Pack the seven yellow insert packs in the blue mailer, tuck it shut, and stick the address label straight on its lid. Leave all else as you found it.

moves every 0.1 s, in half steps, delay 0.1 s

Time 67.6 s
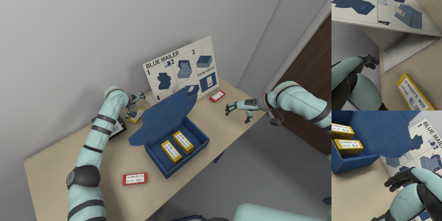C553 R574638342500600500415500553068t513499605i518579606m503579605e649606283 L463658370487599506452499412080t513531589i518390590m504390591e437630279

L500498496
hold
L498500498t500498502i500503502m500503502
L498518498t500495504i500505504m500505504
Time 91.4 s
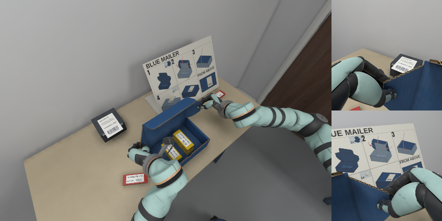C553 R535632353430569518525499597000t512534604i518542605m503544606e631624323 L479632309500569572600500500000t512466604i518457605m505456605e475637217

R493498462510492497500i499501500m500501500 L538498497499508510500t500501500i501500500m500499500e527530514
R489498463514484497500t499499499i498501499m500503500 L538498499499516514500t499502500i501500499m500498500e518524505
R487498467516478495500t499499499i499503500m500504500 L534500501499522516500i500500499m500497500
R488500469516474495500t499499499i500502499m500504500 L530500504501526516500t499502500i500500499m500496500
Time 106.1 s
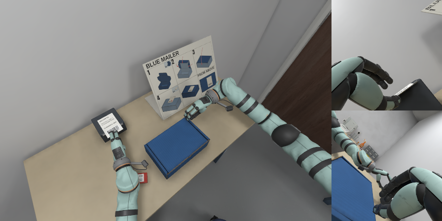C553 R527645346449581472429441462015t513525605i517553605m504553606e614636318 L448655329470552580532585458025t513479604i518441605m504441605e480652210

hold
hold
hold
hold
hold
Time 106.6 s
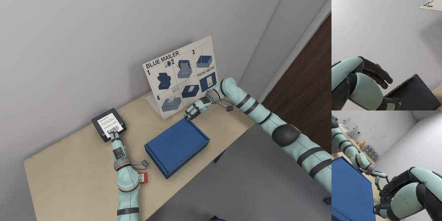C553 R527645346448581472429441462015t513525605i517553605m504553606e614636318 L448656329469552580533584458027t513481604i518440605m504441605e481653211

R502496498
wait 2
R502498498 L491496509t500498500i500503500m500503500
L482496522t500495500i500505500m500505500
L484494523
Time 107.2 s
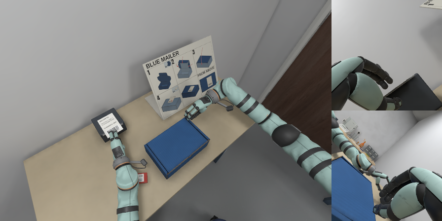C553 R527645346448581472429441462015t513525605i517553605m504553606e614636318 L446656331469552580533585458025t513480604i518442605m504442605e481653213

L487496517t500496500i500505500m500505500
L492496507t500497500i500505500m500505500
Lt500497500i500505500m500505500
L504494496t500497500i500505500m500505500
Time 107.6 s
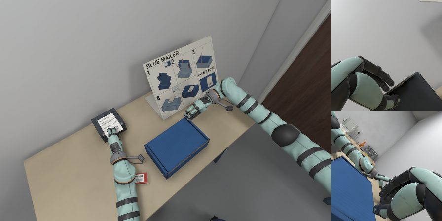C553 R527645347448581472429441462015t513525605i517553605m504553606e614636318 L443657335469552580533584458014t513475604i518448605m504448605e485651219

Lt500496500i500505500m500500499
Lt500496500i500505500m500500499
Lt500496500i500506500
Lt500496500i500501499
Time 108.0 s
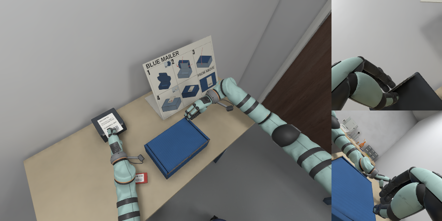C553 R527645346448581472429441462015t513525605i517553605m504553606e614636318 L443657335469552580533585458008t513471604i518452606m504448605e485651219

Lt500496500i500500499
Lt500496500
Lt500496500
Lt500496500
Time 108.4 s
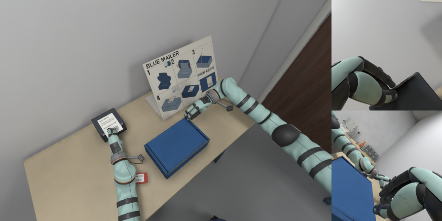C553 R527645346448581472429441462015t513525605i517553605m504553606e614636318 L444657335469552580533585458004t513467604i518451606m504448605e485651219

Lt500495498i499506498m500502499
L502492496
L500476498t500494497i499507498m500504499
L500460500t500495498
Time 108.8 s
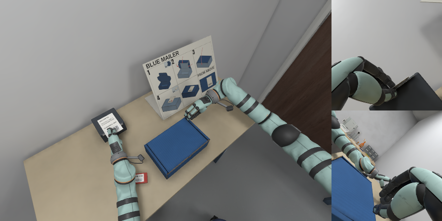C553 R527645346448581472429441462015t513525605i517553605m504553606e614636318 L443656335469552580533585458001t513464604i517452605m504449605e485651219

L496452502t501495498
L494450504t501494498i500506498
L491448509t501493498m500501500
L489442511t501493497i500507497m500502499
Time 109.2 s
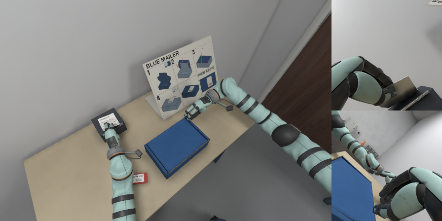C553 R527645346448581472429441462015t513525605i517553605m504553606e614636318 L442647337469552580533585458000t513463603i517454605m504451604e482645220

L491428511t501492497
L498416506t501491496i500508497m500503498
L535424489t501490496e467456483
L576446470t501489496i499509497m500504499e465482463
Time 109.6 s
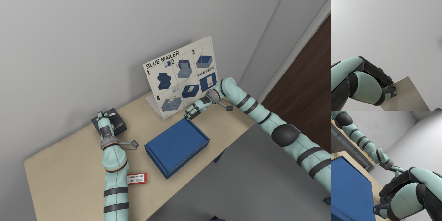C553 R527645347448581472429441462015t513525605i517553605m504553606e614636318 L441631340469552580533585458000t513462603i518455605m504452604e478634223

L601474460t501488495i499509496m500504499e479510464
L613490459t501487495i499510496e494528472
L617498459t502486494i499511495m500505498e505538484
L617498461t502485493i498511495m500505497e513540493
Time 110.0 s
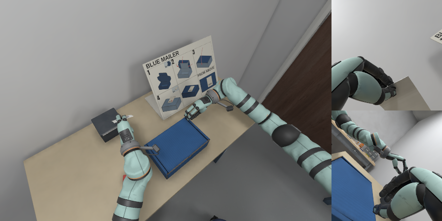C553 R527645346448581472429441462015t513525605i517553605m504553606e614636318 L464627331469552580533584458000t513462603i519455605m504452604e472635214

L617498461t502484493i498512495m500506497e520542502
L615498459t502483492i498513494e527544508
L615498459e535544515
L615498463t503482491i499515493m501506497e546544522
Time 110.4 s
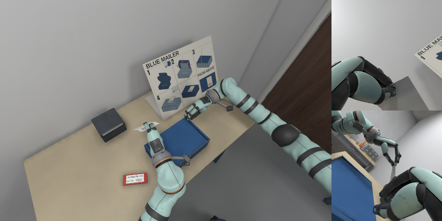C553 R527645346449581472429441462015t513525605i517553605m504553606e614636319 L489627323469552580533584457000t512462603i516455605m503453604e476644213

L615506481t504481490i502516492m501506497e559540535
L608514502e566534545
L584518520t503479489m500508496e557520542
L556518526t504481491i500515493m500507497e543508533
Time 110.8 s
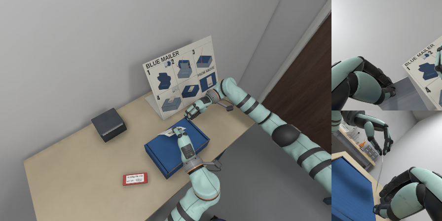C553 R527645346448581472429441462015t513525605i517553605m504553606e614636319 L513630321469552580533584458000t512462603i516455605m504453604e488653220

L527510514t504483492i501514494m500506497
L508500501t505480490i501516492m500507496
L500496496t505483492i502514493m500506497
hold
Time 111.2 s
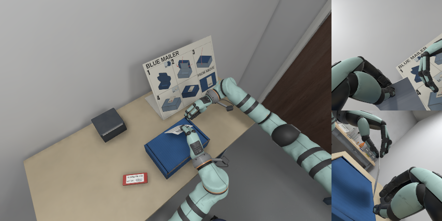C553 R527645347448581472429441462015t513525605i517553605m504553606e614636319 L519632324469552580533584458000t512462603i517455605m503453604e494654225

Li498513494
hold
L500498498502498498500
L502502496506492494500
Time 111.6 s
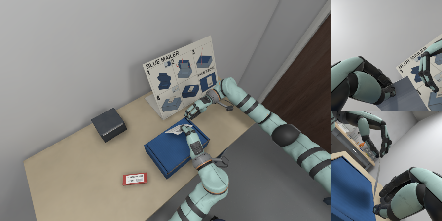C553 R527645347448581472429441462015t513525605i517553605m504553606e614636319 L519632324469552580533584458000t512462603i515455605m503453604e494654225

L502506494509488489500
L504508494511486487500i502515493
L506510496511488487500
L504514496
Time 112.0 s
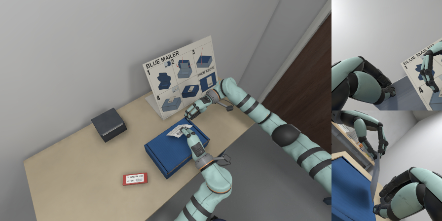C553 R527645347448581472429441462015t513525605i517553605m504553606e614636319 L519634323466549580544584467000t512462603i516455605m503453604e499659225

L502518494
L503522490
R491498489 L507524485
R476500478 L511528481e503512488
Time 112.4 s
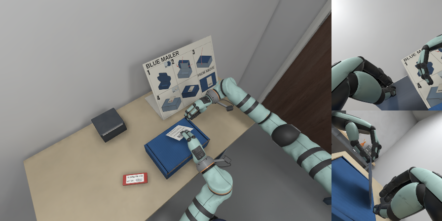C553 R527645346448581472429441462015t513525605i517553605m504553606e614636319 L520639322466548581545584469000t513462603i518455605m503453604e502662224

R459504463 L514532479e503514486
R444508450 L513536481e505516484
R446520454 L511536483e507516485
R466530471 L509536485e505514486
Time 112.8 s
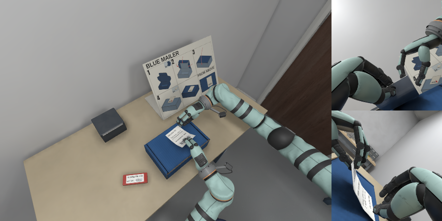C553 R517647338449581472429441462015t513525605i517553605m504553606e610638317 L523647319466548581545584469000t513462603i518455605m503453604e503666220

R487534485 L507528489e503510490
R498526494 L504512494t503484493i499514494
R502516498
R498512496t499495501
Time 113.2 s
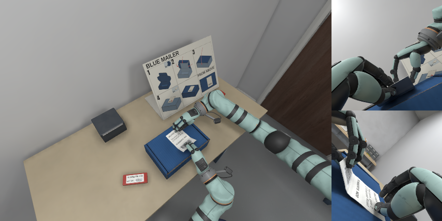C553 R514653336448581472429441462010t514530604i517553605m504553606e608641315 L524652317466548581545584469000t513463604i519456605m503453604e504668217

Rt499493501
Rt499490502 Lt503482492i496511495
Rt498489502
Rt498487503
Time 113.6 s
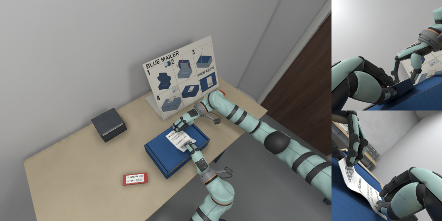C553 R514654336448581472429441462008t514532602i517553605m504553606e607642314 L524652317466549581545584469000t512463604i518456605m503453604e504668217

Rt498486503 Li499513494
Rt497485503 L496496498
Rt497484504
Rt497483504 Lt505481491i501514493m500507497
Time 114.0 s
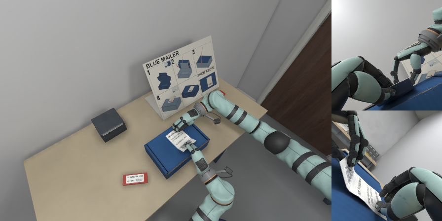C553 R514654336448581472429441462009t514532602i517553605m504553606e607642314 L524652317466548581545584469000t512463604i515456605m503453604e504668217

Rt497482503 Lt505478489i501516492m501508496
Rt497481503 Lt506475486i501518490m501508495
Rt497479503 Lt504480490i501515492m501507496
Rt497479503 L496496498t501493497i500505498m500502499
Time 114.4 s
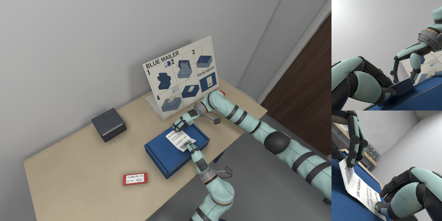C553 R514653336448581472429441462010t513531603i517553605m504553606e607642314 L524652317466549581545584469000t512463604i517456605m504454603e504668217

Rt497478503 L496492498t499501500i499499500m499499500
Rt497477502 L496490498t499501500i499498500m499498500
R500510498t496476502 L496490498t499502500i499498500m499497500
Rt496476502 Li499497500m499497500
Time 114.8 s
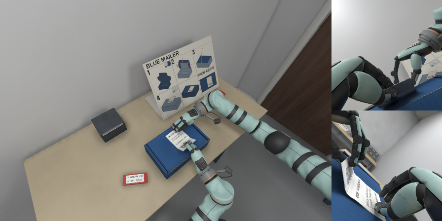C553 R514653336448581472429441462011t513530604i517553605m504553606e607642314 L524651317466549581545583469000t512465604i516455605m503452604e503668218

Rt496475502 Lt499507500i499494501m500494501
Rt496475502 Lt500508499i501494500
Rt497474502 Lt500509499m501497501
Rt497473501 L500498500t500507499i502497500m500500501
